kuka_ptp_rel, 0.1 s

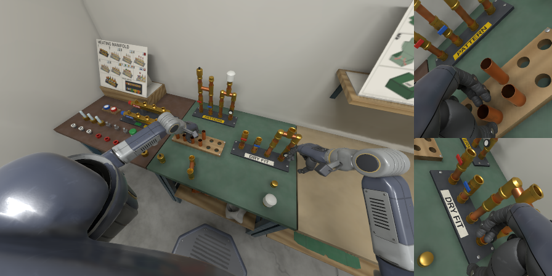R joints 58 47 -62 106 57 -84 -11, 481 -200 954, 0 0 -100, 79 61 0, 39, tips 15 20 124, 24 74 126, 7 74 125, -10 40 66, -21 39 59. L joints 71 54 -90 97 42 -59 20, 517 282 858, 0 0 -100, -99 12 0, 30, tips 15 -25 124, 23 -69 126, 6 -70 125, -10 -40 66, -21 -39 59. Torso joints 589. Base. Head 22 51. Camera 104 29 1445, 59 24 -77, 37 -93 0

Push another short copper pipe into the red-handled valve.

R: GRIP(38.6)
L: PTP_REL {A1 -0.09, A2 0.02, A3 0.03, A4 -0.12, A5 0.02, A6 0.05, A7 -0.02}
L: GRIP(31.4)
